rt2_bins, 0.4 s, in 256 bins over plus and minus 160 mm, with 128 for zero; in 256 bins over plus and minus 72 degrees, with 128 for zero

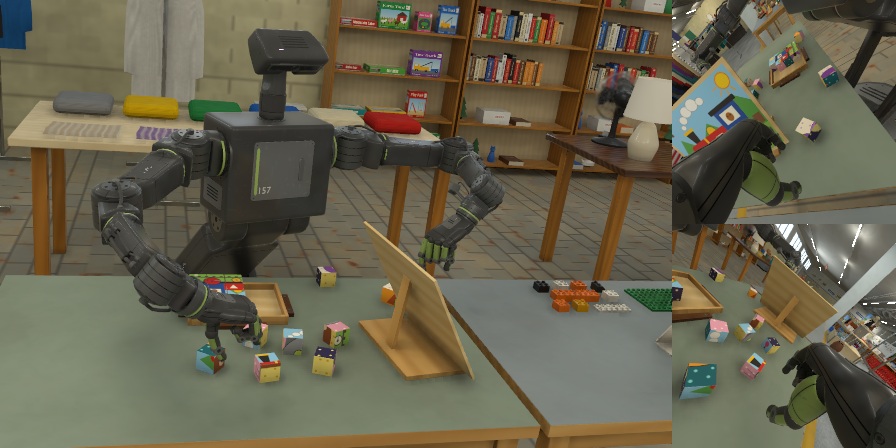R 539 -313 105, -2 28 -96, 4 96 28, 34, tips 15 13 125, 15 80 125, 6 44 74, -10 40 66, -21 39 59. L 366 294 104, -1 0 -100, 9 100 0, 34, tips 15 -13 124, 15 -80 125, 6 -44 74, -10 -40 66, -21 -39 59. Base. Camera 1544 -841 742, -77 54 -33, 54 83 11

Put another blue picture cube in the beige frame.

0 96 149 119 120 153 101 164 128 128 128 128 128 128 128 128 128 128 128 128 128 128 128 128 128 128 128 128 128 165 128 128 128 128 128 128 128 128 128 128 128 128 128 128 128 128 128 128
